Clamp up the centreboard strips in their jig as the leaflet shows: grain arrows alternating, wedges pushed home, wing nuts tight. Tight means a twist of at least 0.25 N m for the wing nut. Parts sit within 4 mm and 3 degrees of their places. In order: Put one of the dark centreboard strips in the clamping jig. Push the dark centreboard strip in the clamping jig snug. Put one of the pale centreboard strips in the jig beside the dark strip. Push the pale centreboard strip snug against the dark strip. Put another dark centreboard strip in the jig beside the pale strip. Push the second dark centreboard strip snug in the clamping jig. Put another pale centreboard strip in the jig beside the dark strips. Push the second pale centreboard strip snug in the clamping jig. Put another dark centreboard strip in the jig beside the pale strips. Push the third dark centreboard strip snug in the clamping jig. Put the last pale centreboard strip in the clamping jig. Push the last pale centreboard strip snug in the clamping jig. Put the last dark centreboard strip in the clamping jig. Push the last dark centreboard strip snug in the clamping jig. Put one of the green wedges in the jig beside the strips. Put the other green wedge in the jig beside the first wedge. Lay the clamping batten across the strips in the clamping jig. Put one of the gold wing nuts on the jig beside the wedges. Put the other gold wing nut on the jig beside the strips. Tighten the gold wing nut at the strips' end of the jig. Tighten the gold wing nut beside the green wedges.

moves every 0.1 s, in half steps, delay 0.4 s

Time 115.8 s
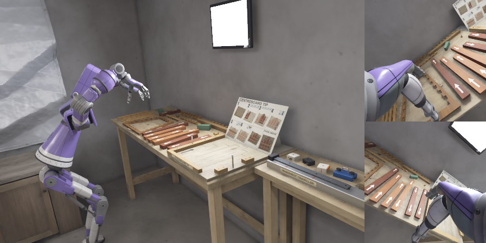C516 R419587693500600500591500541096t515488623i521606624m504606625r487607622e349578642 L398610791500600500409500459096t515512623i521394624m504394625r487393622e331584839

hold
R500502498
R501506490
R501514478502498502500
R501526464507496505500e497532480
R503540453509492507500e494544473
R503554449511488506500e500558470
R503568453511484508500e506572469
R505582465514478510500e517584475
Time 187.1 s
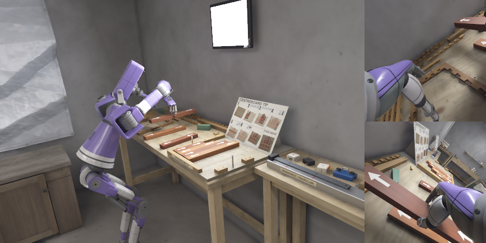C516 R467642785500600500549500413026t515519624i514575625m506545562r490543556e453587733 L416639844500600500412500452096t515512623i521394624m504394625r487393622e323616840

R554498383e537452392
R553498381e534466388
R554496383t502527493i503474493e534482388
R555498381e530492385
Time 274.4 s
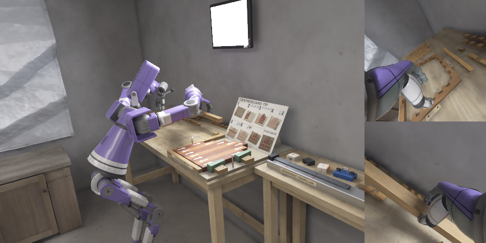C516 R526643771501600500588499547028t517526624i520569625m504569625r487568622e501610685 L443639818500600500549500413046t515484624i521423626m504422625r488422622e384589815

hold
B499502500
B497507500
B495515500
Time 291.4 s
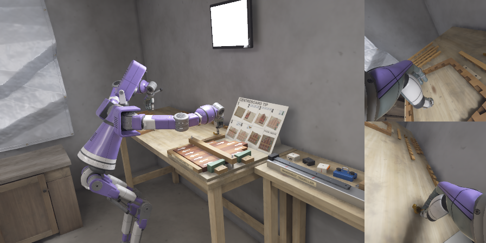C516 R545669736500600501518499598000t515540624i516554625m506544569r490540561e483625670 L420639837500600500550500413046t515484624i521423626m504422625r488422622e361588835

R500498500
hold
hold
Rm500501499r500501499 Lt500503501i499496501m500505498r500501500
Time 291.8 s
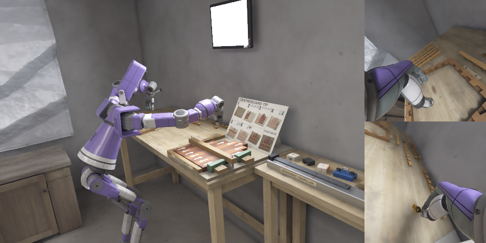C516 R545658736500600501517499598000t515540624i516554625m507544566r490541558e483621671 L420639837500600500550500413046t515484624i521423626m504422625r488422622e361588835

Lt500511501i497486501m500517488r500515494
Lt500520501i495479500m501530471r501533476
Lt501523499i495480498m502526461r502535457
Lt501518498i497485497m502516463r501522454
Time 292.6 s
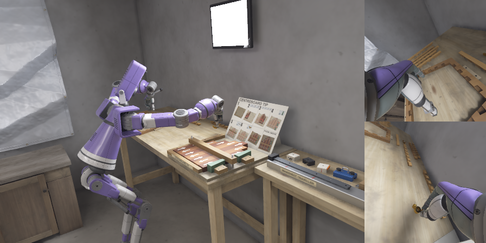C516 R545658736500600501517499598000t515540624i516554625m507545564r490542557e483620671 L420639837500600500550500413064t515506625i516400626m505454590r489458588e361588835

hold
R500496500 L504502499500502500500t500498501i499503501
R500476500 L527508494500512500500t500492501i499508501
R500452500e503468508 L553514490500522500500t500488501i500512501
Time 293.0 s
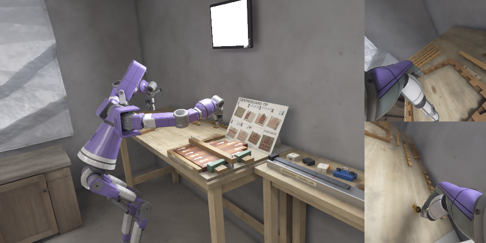C516 R545658736500600501517499598000t515540624i516554625m507545564r490542557e483620671 L420639837500600500550500413071t515512623i516396624m506456576r490459567e361588835

R500430500 L573518500500532500500t500487501i500512500
R502424500 L579518517500538500500i500510500
R500436500 L578516549500544500500i500511500e525524506
R500458502 L577512582500546498500t500497498i500511500e512530510
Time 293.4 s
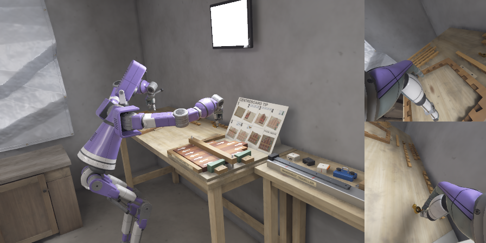C516 R545655736500600501517499598000t515540624i516554625m507545564r490542557e483620671 L424640837500600500545500411064t515508624i515402626m506456574r490460566e362588835

R500480502 L573510603500548498500t500492499i500511500e506538513
R500494500 L572508609502550498500t500490500i500512500e510536511
L573510613502552498500t500489500i500512500e517534508
L573508611502552498500t500489500i500512500e524522501
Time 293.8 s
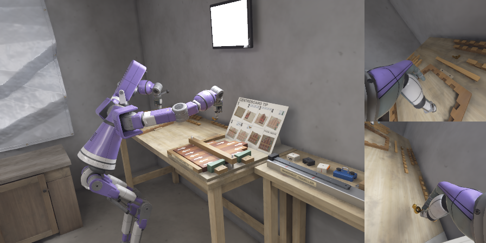C516 R545641735500600501518499598000t515540624i516554625m507545564r490542557e483612674 L440643843499600500519500402045t515497625i515417626m506456574r490460566e371589834

L573508611502552498500t500490500i500506500
L570510607502550498500t500490500i500505500
R500500500 L555520585501538496500t500489500
L537532557501526496500t500498499i501506498
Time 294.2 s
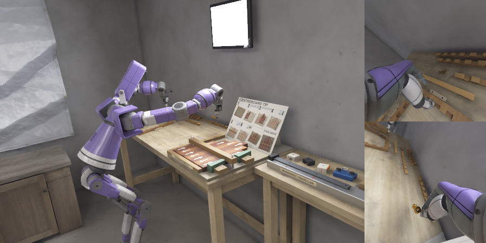C516 R545640736500600501517499598000t515540624i516554625m507545564r490542557e483610675 L455645864499600499484499401027t515485625i515431626m506456574r490460566e374596836

Rt502508498 L518546530502514498500t501490497i502513496m500500498r500500498
L508558515t500497500i500499500m501500500r501500500
L503556506502502498500t500494499i500502499m500500499r500500499
L500544502t500490498i501507498m500500497r500499498
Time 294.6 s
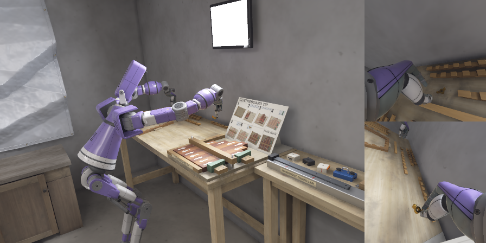C516 R545640736500600501517499598000t515540624i516554625m507545564r490542557e483610675 L467649883499600499455499411011t515473625i515437626m506456574r490460566e385601835

L500522500t499501501i499496501m500500501r500500501e498504500
L500510500t500500501i500498501m500500501r500500501e502498500
Lt499506502i498491502
Lm500500501
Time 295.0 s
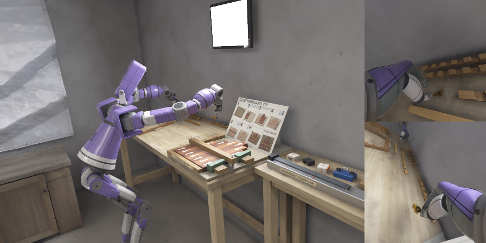C516 R545640736500600501517499598000t515540625i516554625m507545564r490542557e483610675 L469659886500600500451500413004t516468623i516442624m506456573r490460565e388608835

L498502500i499496501
L498516500
L498532502
L500542502
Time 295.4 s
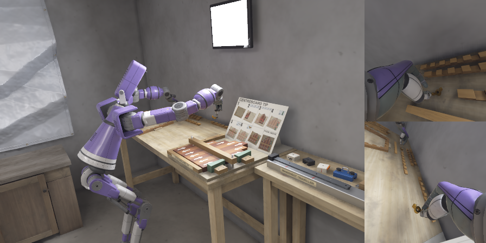C516 R545640736500600501517499598000t515540625i516554625m507545564r490542557e483610675 L469661886500600500451500413004t515467624i516440625m506456574r490460566e388608835

L500542502
L500532500
L500522500
L500510500
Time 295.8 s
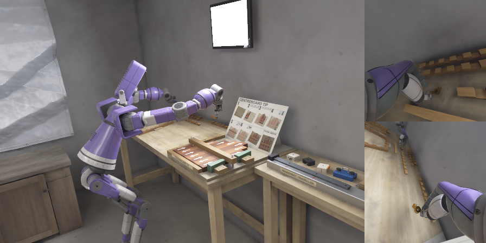C516 R545640736500600501517499598000t515540625i516554625m507545564r490542557e483610675 L469666886500600500451500413007t515469624i515437626m507456575r490460566e387609835

hold
hold
Lt500496500i500503500
Lt500494500i500505500
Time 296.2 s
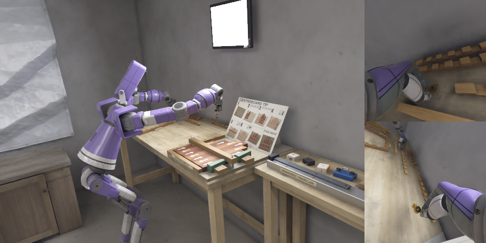C516 R545640736500600501517499598000t515540625i516554625m507545564r490542557e483610675 L469671886500600500451500413007t515469624i515437626m507456575r490460566e388613835

Li501505500
Lt500495500i501506500
Lt500495500i501506500
Li500506500
Lt500497500
L500496500t501496498i501505498m500500499
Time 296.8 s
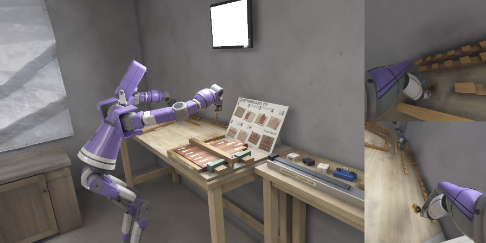C516 R545640736500600501517499598000t515540625i516554625m507545564r490542557e483610675 L469672886500600500451500413000t515464624i516441626m507456574r490460566e388613835

L500490500t501492497i501508497m500500497r500500497
L500476500
L500462500t501491497i502509497m500500497r500500497
L500442500m500500497r500500497e498472498
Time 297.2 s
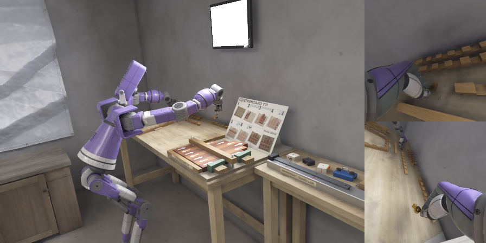C516 R545640736500600501517499598000t515540625i516554625m507545564r490542557e483610675 L469671886500600500451500413000t515462625i516445626m507456574r490460566e388613835

L500434500t501491498m500500497e497468494
L500452500i501509497m500500497r500500497e501472496
L498484498e502492500
Lm500500497r500499498
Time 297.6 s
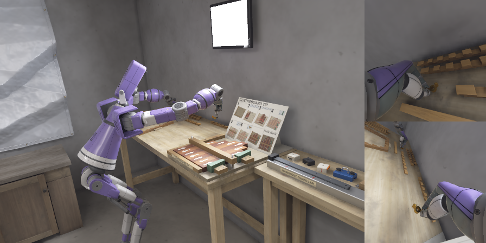C516 R545640736500600501517499598000t515540625i516554625m507545564r490542557e483610675 L469667886500600500451500413000t515461624i516446626m507456571r490460563e387611835

L500502500
L500496500
L500476500m500499498r500499499
L500452500
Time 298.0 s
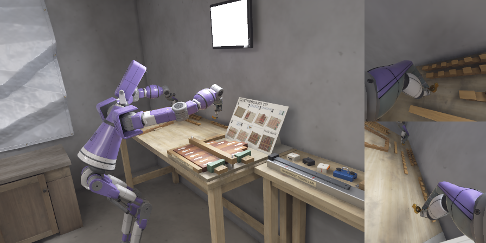C516 R545639735500600501517499598000t515540625i516554625m507545564r490542557e483610675 L469658886500600500451500413000t515460625i517446626m507456568r490460559e387606835

L502432500
L502426498
L502436498
L500456500
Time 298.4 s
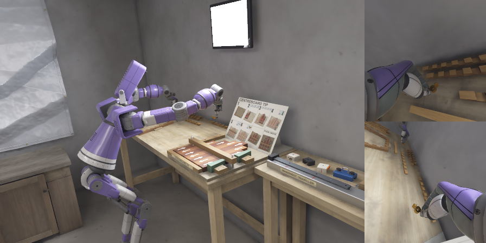C516 R545640736500600501517499598000t515540625i516554625m507545564r490542557e483610675 L469656886500600500451500413000t515460625i516446626m507456565r490458558e387606835

L498478502
hold
L500500500
hold
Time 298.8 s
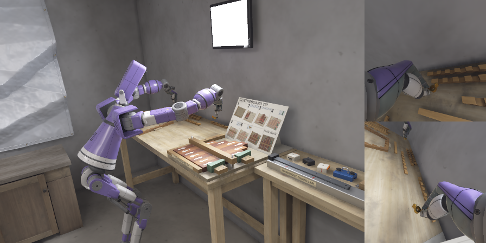C516 R545640735500600501517499598000t515540625i516554625m507545564r490542557e483610675 L469643886500600500451500413000t515460625i516446626m507455564r490458558e388601833

hold
B500498500
B499496500
B499493500
B498490500
B498487500
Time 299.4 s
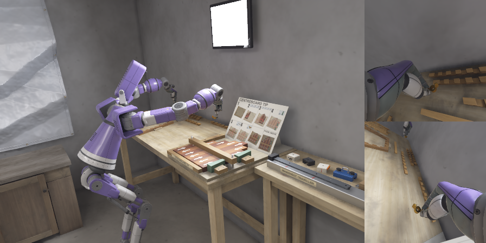C516 R545640736500600501517499598000t515540625i516554625m507545564r490542557e483610675 L469640886500600500451500413000t515460625i516446626m507455564r490458558e389600833

B497485500
B497482501
B496480501
B496477501
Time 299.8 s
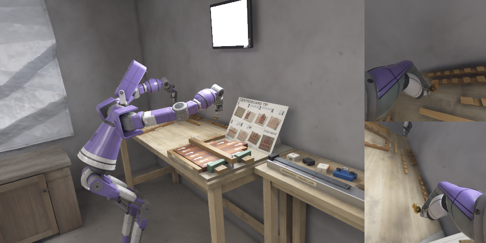C516 R546640733500600501517499598000t515540625i516554625m507545564r490542557e484610672 L470640884500600500451500413000t515460625i516446626m507455564r490458558e390600830

B495475500
B495472500
B494469500
B494468501
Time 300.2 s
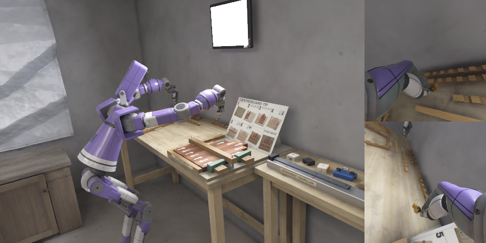C516 R548640727500600501517499598000t515540625i516554625m507545564r490542557e486610666 L472640877500600500451500413000t515460625i516446626m507455564r490458558e392600823

B494467501
B494465500
B493463500
B492461501
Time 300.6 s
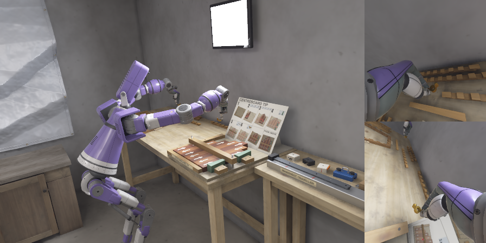C516 R552640716500600501517499598000t515540625i516554625m507545564r490542557e490610655 L475640866500600500451500413000t515460625i516446626m507455564r490458558e395600812

B493460501
Rt501509497i501493498 B493459501
B492459500
B492459500
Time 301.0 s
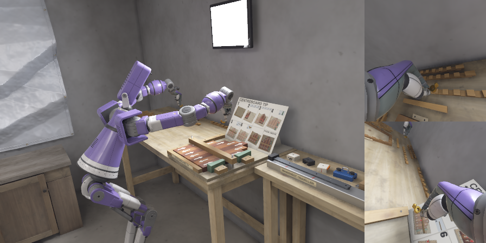C516 R556640703500600501517499599000t515540625i516554625m507545564r490542557e495610641 L480640853500600500451500413000t515460625i516446626m507455564r490458558e400600799

B492458501
B492458501
B492458501
B493458500
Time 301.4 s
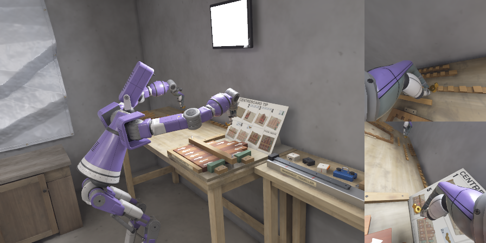C516 R562640687500600501517499599000t515541625i516555626m507545564r490542557e500610626 L485640837500600500451500413000t515460625i516446626m507455564r490458558e405600783

B493458501
B492458501
B492459501
B493460500
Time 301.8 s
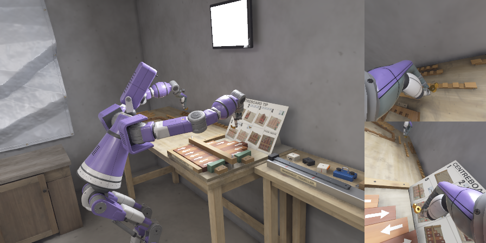C516 R567640670500600501517499599000t515541624i516555626m507545564r490542557e506610609 L490640820500600500452500413000t515460625i516446626m507455564r490458558e410600766

B493463500
B493464501
B494466501
B494467501
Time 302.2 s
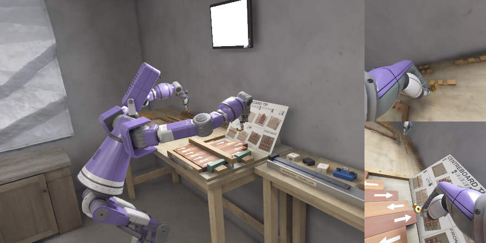C516 R573640654500600501516499599000t515541624i516555626m507545564r490542557e511610593 L495640804500600500452500412000t515460625i516446626m507455564r490458558e416600750

B494469500
B494471500
B495473500
B496476501
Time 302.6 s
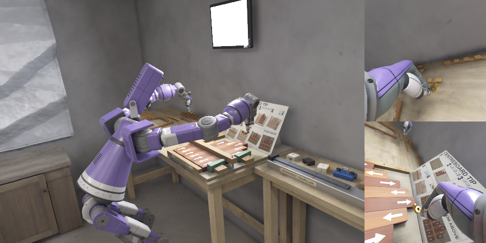C516 R578640640500600501516499599000t515541624i516555626m507545564r490542557e517610579 L500640790500600500452500412000t515460625i516446626m507455564r490458558e421600735

B496478501
B496481500
B497483500
B498486500
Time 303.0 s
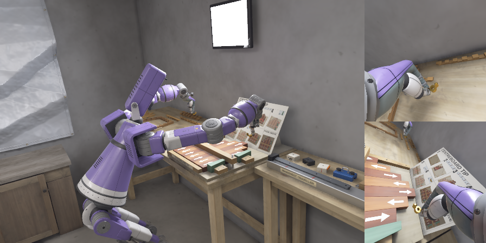C516 R582640628500600501516499599000t515541624i516555626m507545564r490542557e521610567 L504640778500600500452500412000t515460625i516446626m507455564r490458558e424600724

B498488500
B498491500
B499494500
hold
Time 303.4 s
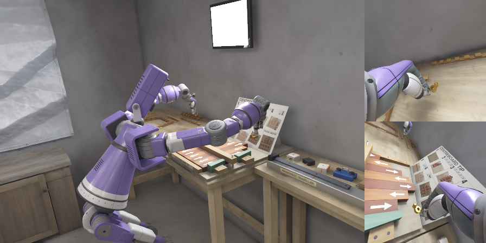C516 R584640621500600501516499599000t515541624i516555626m507545564r490542557e523610559 L506640770500600500452500412000t515460625i516446626m507455564r490458558e427600716

hold
hold
hold
hold
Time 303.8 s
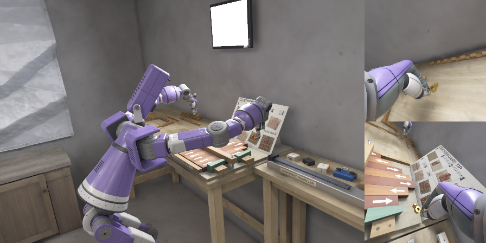C516 R586640617500600501516499599000t515541624i516555626m507545564r490542557e525610556 L508640766500600500452500412000t515460625i516446626m507455564r490458558e428600712

hold
hold
R478502487500496500500t502507497 L494502473500496500500
R454504472500492502500 L490502443502490498500
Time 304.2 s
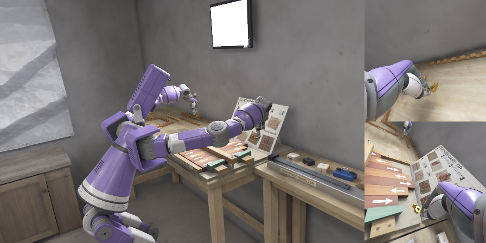C516 R586640617500600501516499599000t515541624i516555626m507545564r490542557e525610556 L508640767500600500452500412000t515460625i516446626m507455564r490458558e428600712

R426506452502488502500 L483500408502484498500t502492497
R409508442503484504500 L480500388502482498500
R400510438503482504500e469520387 L476504378502480498500e466482505
R400510440503482504500e463514398 L476506374502480498500e480478499
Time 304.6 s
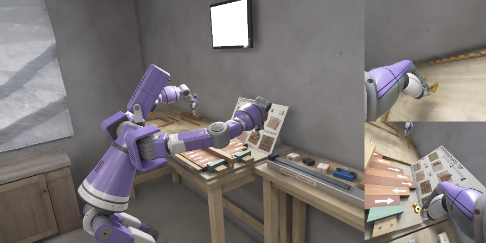C516 R583640616500600500514500599000t515541624i516555626m507545564r490542557e525611553 L507641763500600500454500411000t515460625i516446626m507455564r490458558e427600713

R409508444503482504500e461510413 L476504376500480498500
R420506453501484506500 L478504376500480500500
R442506464501488506500 L478504378500480500500
R460504475 L480504374500478500500e534478483
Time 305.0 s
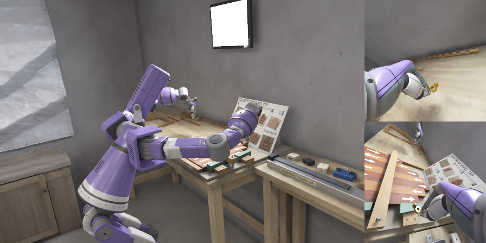C516 R565641605499600502504498600000t515540624i516555626m507545564r490542557e521616532 L503641741503600503466503406000t515460624i516446626m507455564r490458558e418597715

R480502489500496502500 L478504376500478498500e543476478
L480504376500480498500e551474472
R500502500 L481504385500482500500e556480470
Rt501507498i502491497 L484504401500484500500e556482468
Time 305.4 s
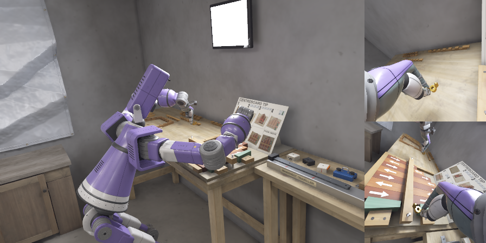C516 R551643596497600503494497600000t515540624i516555626m507545564r490542557e514618517 L498642716505600504479505402000t515460624i516446626m507455564r490458558e418593713

L487504425500488502500e545488473
L491502449498492500500e529490480
L497502476498496502500
hold
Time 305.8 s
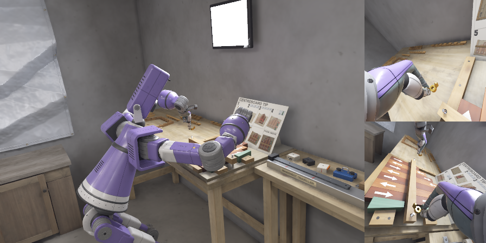C516 R549643595497600503493497600000t515540624i516555626m507545564r490542557e512618515 L494642692506600506493507400000t515460624i516446626m507455564r490458558e427589708

hold
L500500500
hold
R502508500506500501500 L500508498
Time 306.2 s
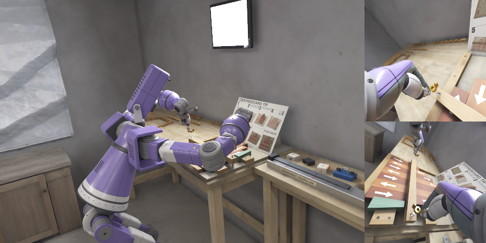C516 R549643595496600503493497600000t515540624i517554626m507545564r490542557e512618515 L493643683506600507498507400000t515460624i516446626m507455564r490458558e434587704

R502516500510502503500 L500516498
R502522498508502503500 L502522498
R502520498 L502522500
R500518500502500500500 L500518502500498500500
R500514502 L500514500
